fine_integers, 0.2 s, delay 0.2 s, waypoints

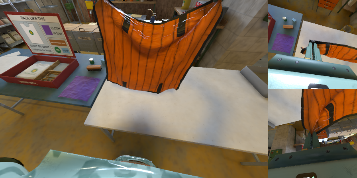R 579 -200 533, 57 -1 -82, 1 100 -1, 4. L 582 184 534, 57 -1 -82, 0 -100 1, 4. Base. Head 8 50. Camera 146 11 559, 64 9 -77, 14 -99 0
57904,-20011,53339,117,25306,-170,424,58206,18382,53406,29883,-2,9344,416,0,0,0,1399,8737

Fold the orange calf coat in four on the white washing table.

57907,-19972,53385,267,25337,-242,0,58222,18383,53440,29968,4,9133,0,13,63,-2,1397,8736
